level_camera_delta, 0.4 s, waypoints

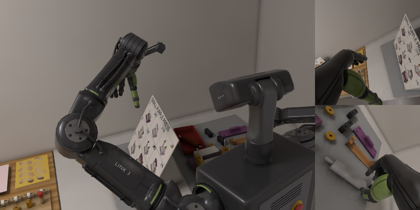R 418 840 1256, 26 96 13, -35 -3 93, 19, tips 15 23 124, 15 71 126, 6 43 75, -10 40 66, -22 39 59. L -131 442 950, 0 100 0, 57 0 -82, 96, tips 15 12 123, 21 -106 124, 4 -106 125, -13 -107 122, -28 -104 102. Base. Camera 912, -3 45 89, 100 8 0

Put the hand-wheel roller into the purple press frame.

R500524501501501500501t500500500i500500500m501500499r500500500l500500500 L500500500 B500500500
